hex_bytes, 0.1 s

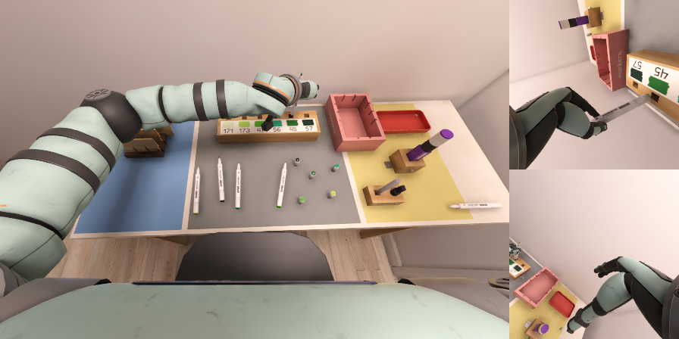R 396 32 298, 0 100 0, 0 0 100, 81, tips 13 -10 103, 18 89 104, 3 90 105. L 120 378 431, -3 54 84, -100 1 -3, 2, tips 14 -29 105, 13 -51 105, 5 -38 53. Base. Head 0 57. Camera 551, 0 90 43, 100 0 0

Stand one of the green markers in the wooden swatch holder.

800800800800800800000800800800800800800800800800800800800800800800FFF800800800800800800800800800800800800800800
